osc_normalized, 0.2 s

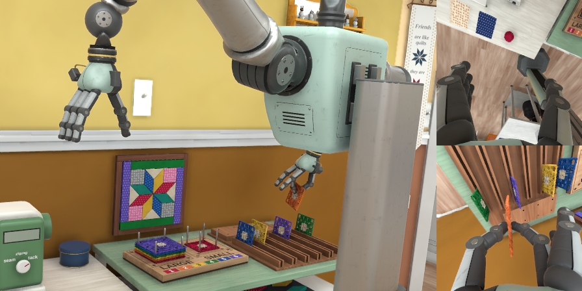R 422 -582 205, 25 13 -96, 45 86 24, 1, tips 0 -9 145, 23 87 141, 0 9 146, -23 82 143. L 340 442 485, 0 0 -100, 0 -100 0, 126, tips 0 76 145, 23 -74 147, 0 -74 147, -23 -74 147. Base. Camera -561 1167 635, 61 -78 -14, -77 -63 8

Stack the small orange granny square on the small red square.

[0.029, 0.096, 0.139, 0.074, -0.125, -0.125, 1.00, 0.000, 0.000, 0.000, 0.000, -0.009, 0.003, 0.000, 0.000, 0.000, 0.000, -0.013, 0.002, 0.000, 0.000, 0.000, 0.000, 0.000, 0.000, -1.00, 0.000, 0.000, 0.000, 0.000, 0.000, 0.000, 0.000, 0.000, 0.000, 0.000, 0.000, 0.000, -0.001, -0.002, 0.000]
